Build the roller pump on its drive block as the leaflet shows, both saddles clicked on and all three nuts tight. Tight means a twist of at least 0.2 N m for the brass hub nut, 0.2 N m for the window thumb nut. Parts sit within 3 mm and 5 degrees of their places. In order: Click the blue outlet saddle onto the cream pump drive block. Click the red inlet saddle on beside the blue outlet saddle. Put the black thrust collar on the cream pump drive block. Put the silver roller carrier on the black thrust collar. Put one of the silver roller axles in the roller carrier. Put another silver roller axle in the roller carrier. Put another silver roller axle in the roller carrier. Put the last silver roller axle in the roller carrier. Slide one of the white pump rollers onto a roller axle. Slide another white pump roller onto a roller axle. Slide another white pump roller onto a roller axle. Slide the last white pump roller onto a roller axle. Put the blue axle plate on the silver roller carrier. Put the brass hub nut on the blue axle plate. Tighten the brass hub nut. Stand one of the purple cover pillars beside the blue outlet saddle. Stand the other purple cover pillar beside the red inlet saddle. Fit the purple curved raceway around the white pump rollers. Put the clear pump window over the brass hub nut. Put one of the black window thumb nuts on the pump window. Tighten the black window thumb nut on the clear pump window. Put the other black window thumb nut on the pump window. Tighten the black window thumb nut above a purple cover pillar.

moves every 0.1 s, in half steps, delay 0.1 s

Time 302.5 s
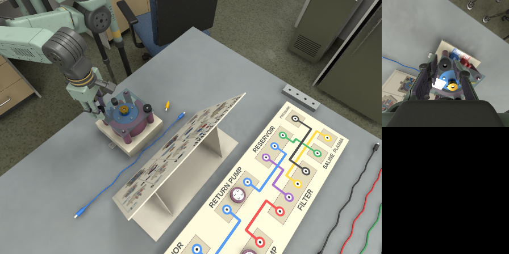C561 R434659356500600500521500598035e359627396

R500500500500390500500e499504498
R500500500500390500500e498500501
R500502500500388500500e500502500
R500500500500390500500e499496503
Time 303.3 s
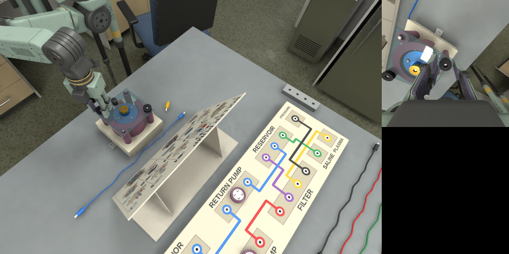C561 R434659356500600500400500505035e359627396

R500500500500390500500
R500500500500396500500e502522488
R500500500500436500500
R500500500500474500500
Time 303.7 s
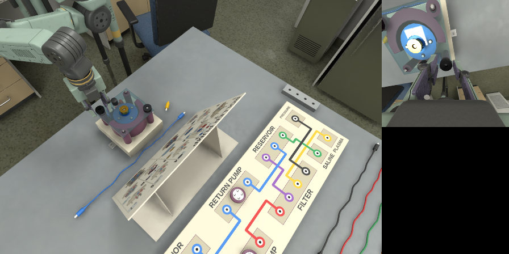C561 R434659356500600500420500440035e359629395

hold
R500500500500500500465
hold
hold
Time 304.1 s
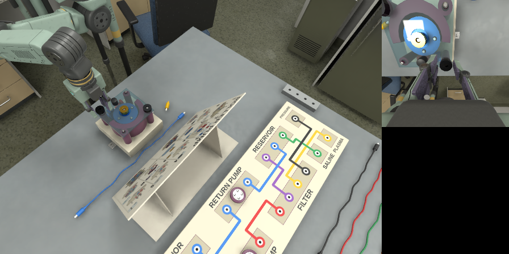C561 R434659356500600500434500425034e359630394

hold
hold
hold
R501500502500508500500
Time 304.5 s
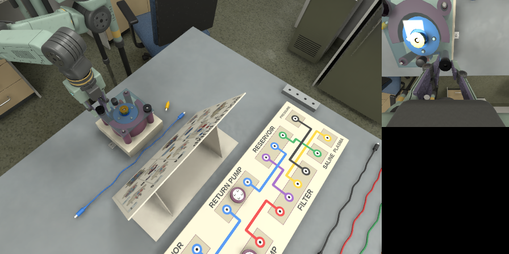C561 R434659356500600500434500425026e359630394

R501500502500546500500
R503500501500586500500
R503500501500606500500
R503500501500614500500
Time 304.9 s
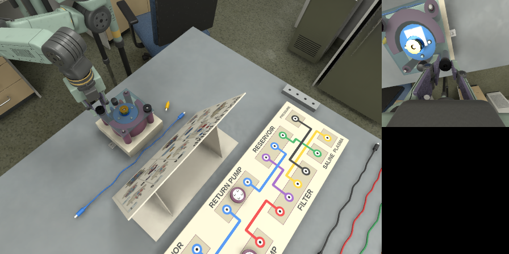C561 R434659356500600500414500448025e359627396

R501500502500612500500e498482512
R501500502500610500500e499498503
R503500501500612500500e500502500
R503500501499612498500e498500501
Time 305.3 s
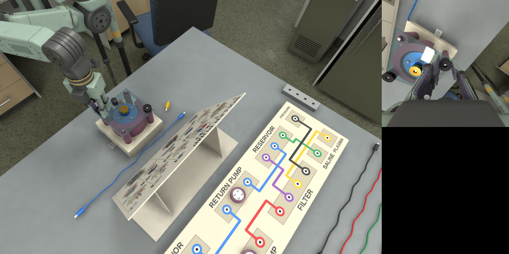C561 R434659356500600500404500527025e359623398

R503500501500612500500e498498501
R501500502500610500500e498498501
R501500502499612498500e498500501
R501500502499612498500e500502500
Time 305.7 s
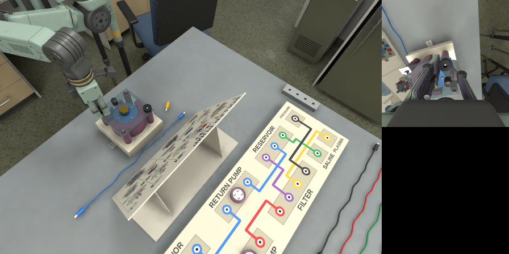C561 R434659356500600500454500589025e359623398

R501500502500610500500e501498502
R501500502500612500500e500500500
R501500502499612498500e497504499
R501500502500614500500e500500500
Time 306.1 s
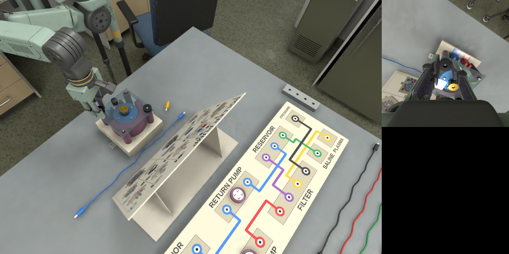C561 R434659356500600500532500595025e359623398

R501500502500614500500e500500500
R501500502500612500500e500500500
R501500502500610500500e500500500
R501500502500610500500e500500500
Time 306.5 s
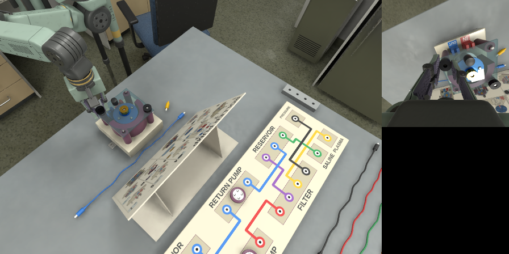C561 R434659356500600500591500540025e359623398

R501500502500614500500e500500500
R501500502500612500500e502500499
R501500502500614500500e501498502
R501500502500610500500e499498503
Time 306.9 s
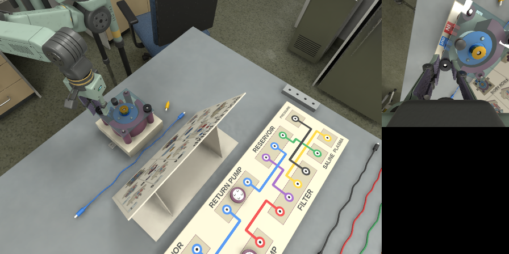C561 R434659356500600500596500471025e359623398

R501500502500610500500e500498500
R501500502500610500500e499504498
R501500502500612500500e500508496
R501500502500606500500e498500501
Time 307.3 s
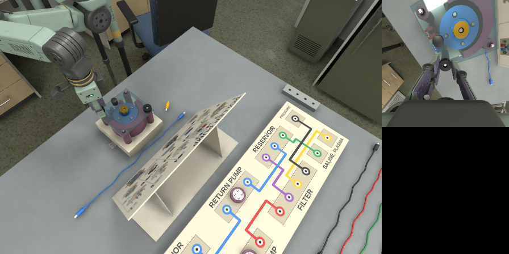C561 R434659356499600500536500407025e359623398

R501500502499566498500
hold
R501500502500504500500
hold
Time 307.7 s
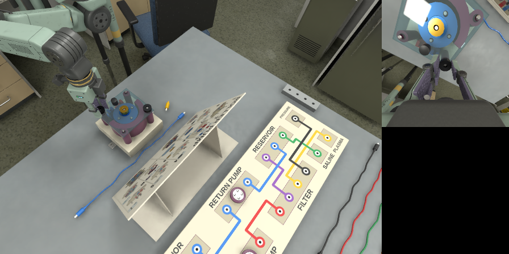C561 R434659356500600500487500401025e359622399

R501500502500500500510
R501500502500500500509
hold
hold
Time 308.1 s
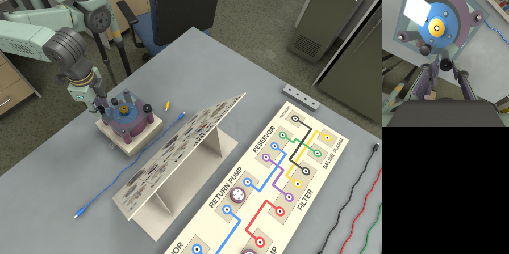C561 R434659356500600500486500401034e359622399

R500500500500494500500
R500500500500456500500
R500500500500414500500
R500500500500392500500e502522488
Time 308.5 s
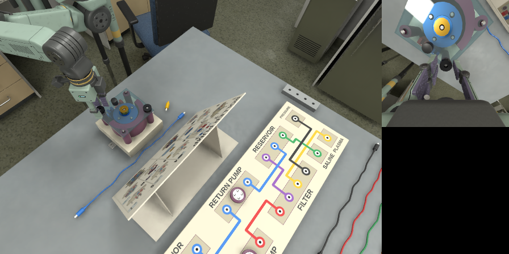C561 R434659356500600500507500400035e359623398

R502500499500388500500e501514493
R500500500500388500500e502500499
R500500500500388500500e500500500
R500500500500390500500e499496503
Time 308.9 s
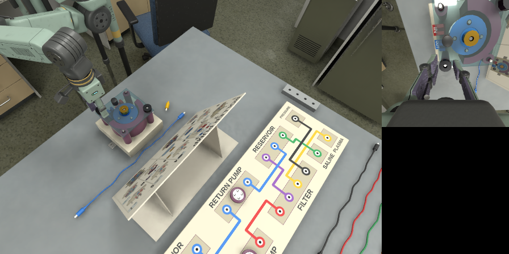C561 R434659356500600500577500437035e359627396

R500500500500388500500e501502497
R500500500500390500500e500508496
R500500500500386500500e499504498
R500500500498388501500e500502500
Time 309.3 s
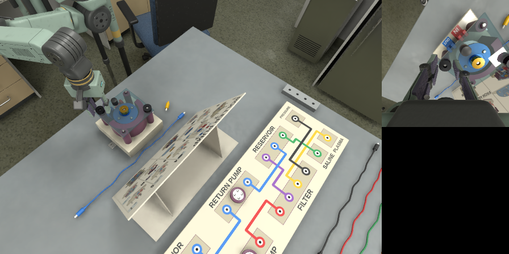C561 R434659356500600500599500513035e359627396

R500500500498388501500e499496503
R500500500500388500500e500502500
R500500500500388500500e499496503
R500500500500390500500e500502500
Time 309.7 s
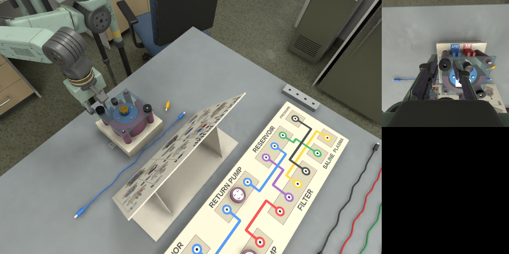C561 R434659356500600500558500582035e359627396

R500500500500390500500e501496502
R500500500500388500500e501502497
R500500500500392500500e500498500
R500500500500390500500e500500500
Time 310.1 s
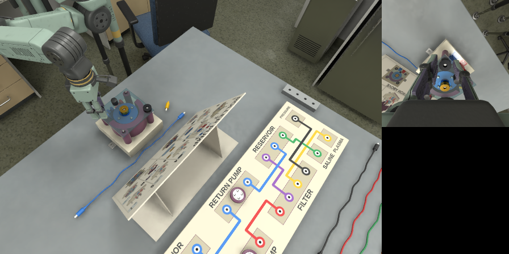C561 R434659356500600500482500598035e359627396

R500500500500386500500e501496502
R500500500500388500500e501504497
R500500500500388500500e499496503
R500500500500390500500e500500500
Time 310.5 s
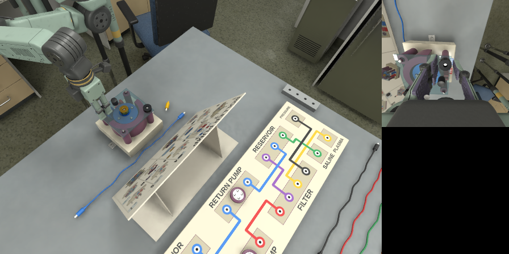C561 R434659356500600500416500554035e359627396

R500500500498388501500e501496502
R500500500500390500500
R500500500500392500500e500500500
R500500500500390500500e498500501
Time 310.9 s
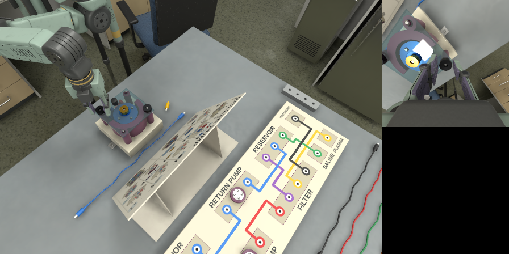C561 R435659356500600500403500474035e359628396

R498500501498398501500
R500500500500432500500
hold
hold
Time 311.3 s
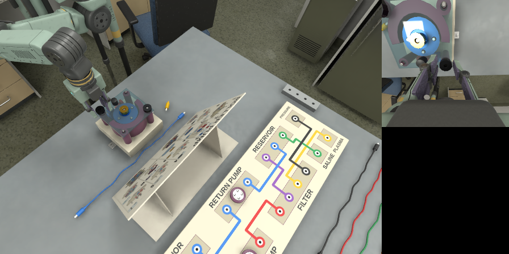C561 R434659356500600500434500425035e359630395

R500500500500500500465
hold
hold
hold
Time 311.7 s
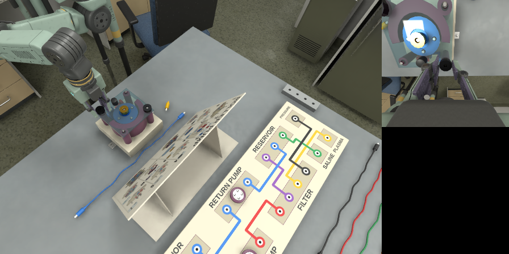C561 R434659356500600500434500425027e359630395

hold
hold
R501500502500508500500
R501500502500546500500
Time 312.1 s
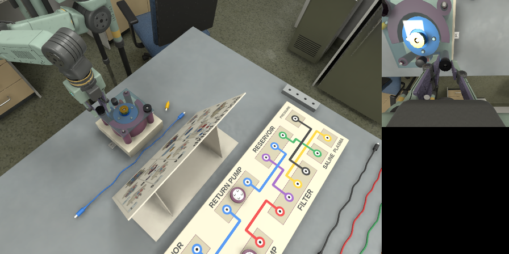C561 R434659356500600500434500425025e359630395

R503500501500586500500
R503500501500608500500e498460520
R501500502500612500500e499466518
R501500502500610500500e499484509
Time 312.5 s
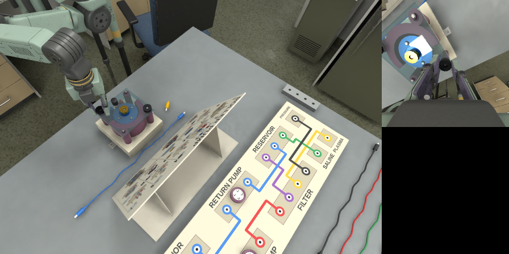C561 R434659356500600500403500477025e359625397

R501500502500612500500e501496502
R501500502500610500500e500500500
R503500501500612500500e500500500
R503500501500614500500e500498500
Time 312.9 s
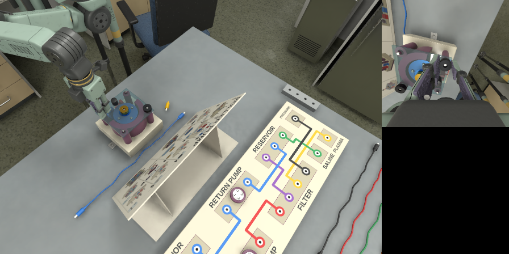C561 R434659356500600500416500555025e359623398

R501500502500612500500e500498500
R501500502500612500500e498500501
R501500502500612500500e499498503
R501500502500614500500e500500500
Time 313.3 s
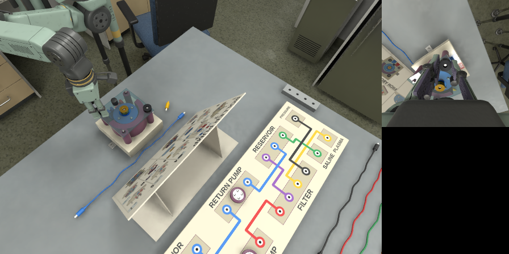C561 R434659356500600500482500598025e359623398

R501500502499614498500e499504498
R501500502499612498500e499504498
R501500502500612500500e500500500
R501500502502614499500e501498502
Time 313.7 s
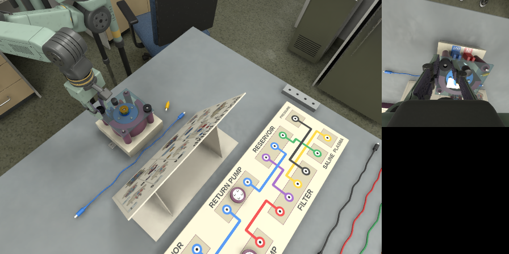C561 R434659356500600499560501580025e359623398

R501500502500612500500e499498503
R501500502500612500500e500500500
R501500502500614500500e498500501
R501500502500612500500e500500500
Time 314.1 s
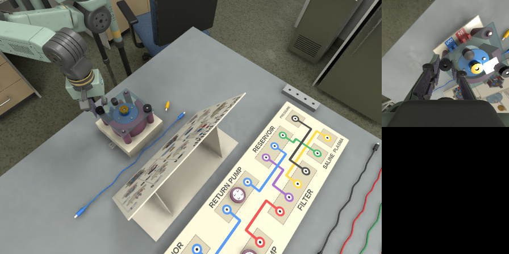C561 R434659356500600499599500511025e359623398

R501500502499610498500e498500501
R501500502499610498500e498500501
R501500502502612499500e500500500
R501500502501612497500e500500500
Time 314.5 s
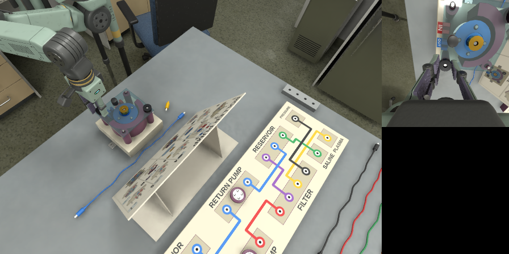C561 R434659356499600500577500436025e359622398

R501500502499614498500e499506498
R501500502500614500500e498508496
R501500502500602500500e500500500
R501500502499564498500
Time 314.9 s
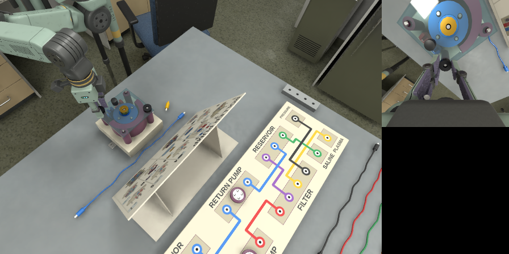C561 R434659356499600500506500400025e359623398

R501500502499526498500
R501500502500506500500
hold
R501500502500500500510
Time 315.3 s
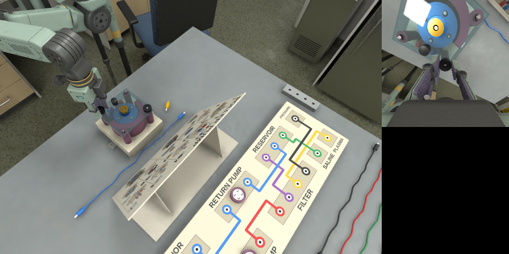C561 R434659356500600500486500401025e359622399

R501500502500500500509
hold
hold
R500500500500492500500
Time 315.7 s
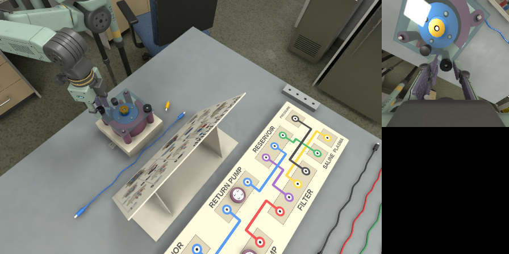C561 R434659356500600500486500401035e359622399

R500500500500454500500
R500500500500414500500
R499500498500394500500e501524487
R502500499500388500500e501512493
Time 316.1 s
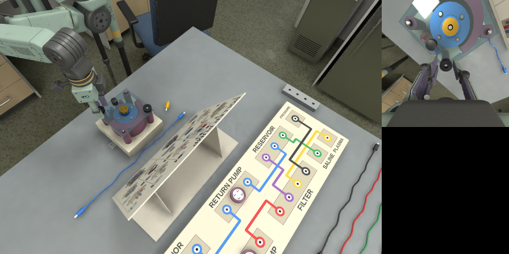C561 R434659356500600500527500404035e359625397

R500500500500388500500e502510495
R500500500500388500500e500502500
R500500500500390500500e500502500
R500500500500390500500e499496503
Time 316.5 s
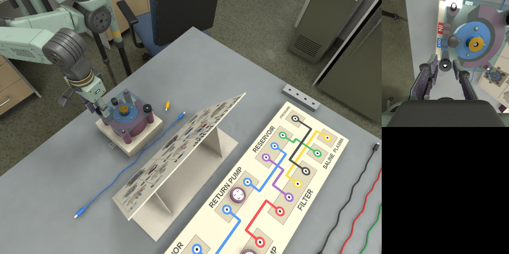C561 R434659356500600500589500454035e359627396

R500500500500388500500e498500501
R500500500498390501500e499496503
R500500500500390500500e501504497
R500500500500390500500e498500501
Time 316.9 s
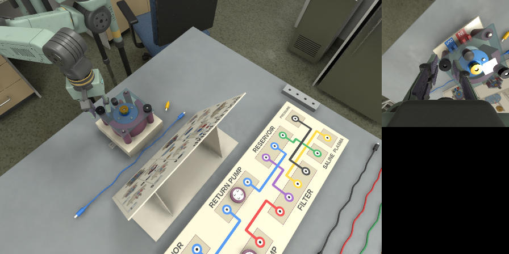C561 R434659356500600500594500534035e359627396

R500500500500390500500e500500500
R500500500500388500500e499496503
R500500500500390500500e500500500
R500500500500390500500e499496503
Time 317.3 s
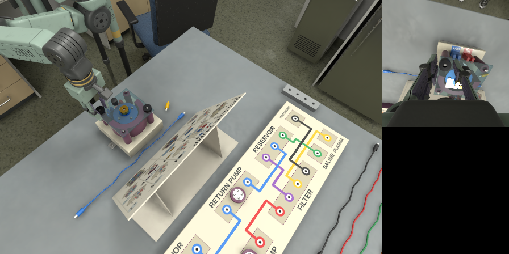C561 R434659356500600500541500591035e359627396

R500500500500388500500e500502500
R500500500500388500500e499496503
R500500500500388500500
R500500500500392500500e499502498
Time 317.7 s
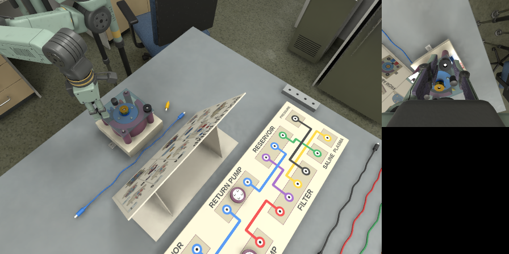C561 R434659356500600500461500592035e359627396

R500500500500388500500e499504498
R500500500500390500500e500492504
R500500500500388500500e500502500
R500500500500390500500e499496503
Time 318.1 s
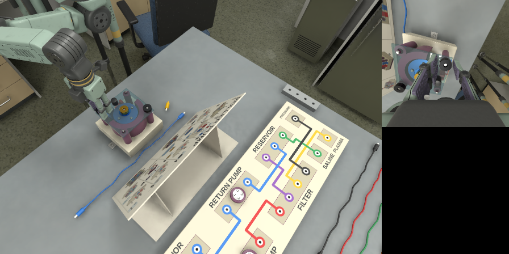C561 R434659356500600500406500535035e359627396

R500500500500390500500e499504498
R500500500500390500500e499496503
R500500500500388500500e501504497
R500500500500396500500
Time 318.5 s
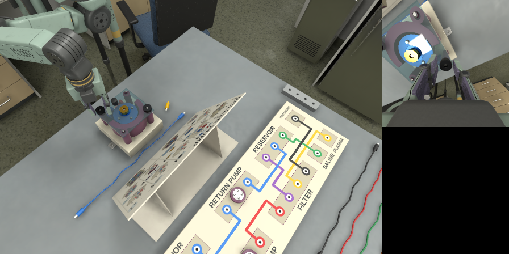C561 R434659356500600500410500456035e359627396

R500500500500436500500
R500500500500476500500
hold
R500500500500500500465
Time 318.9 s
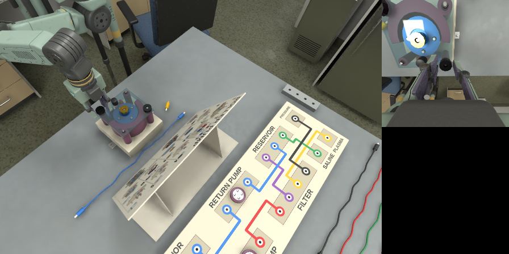C561 R434659356500600500435500424035e359630394

hold
hold
hold
hold
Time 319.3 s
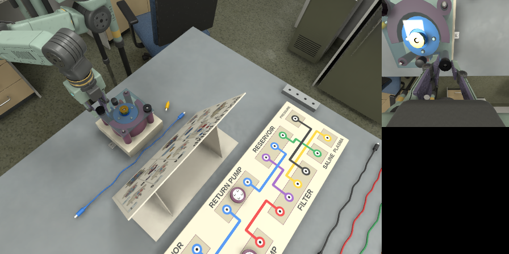C561 R434659356500600500434500425026e359630394

hold
R501500502500508500500
R501500502500546500500
R503500501500586500500e496468517
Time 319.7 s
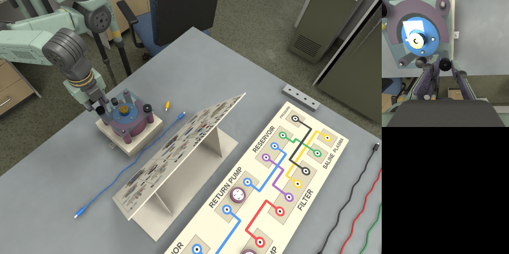C561 R434659356500600500430500429025e359630395

R503500501500606500500
R503500501500612500500
R503500501500612500500e499484509
R503500501500612500500e499498503
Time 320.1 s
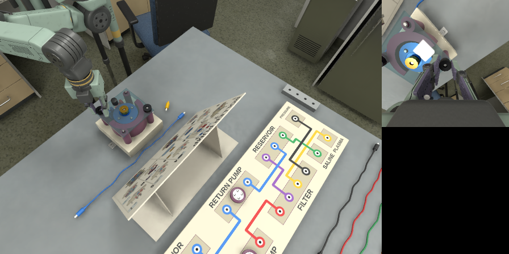C561 R434659356500600500400500498025e359623398

R503500501500610500500e500502500
R503500501500612500500e500500500
R503500501500610500500e500500500
R503500501500610500500e499504498
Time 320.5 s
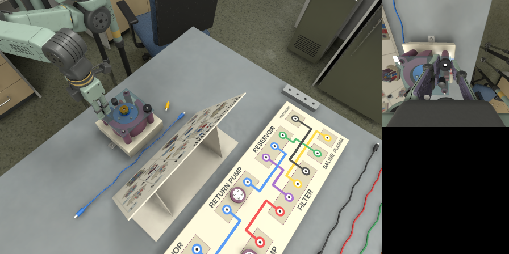C561 R434659356500600500423500564025e359623399

R503500501500610500500e499504498
R503500501500610500500e500500500
R501500502500612500500e500500500
R501500502500612500500e498500501
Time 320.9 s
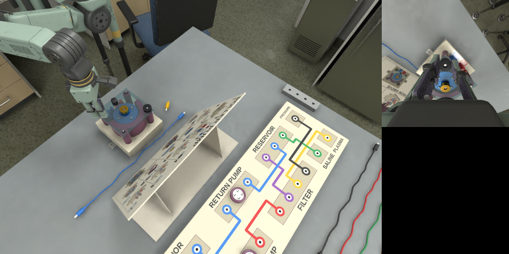C561 R434659356500600500493500600025e359623398

R501500502500612500500e498500501
R501500502500612500500e501498502
R501500502500610500500e499498503
R501500502500612500500e498500501
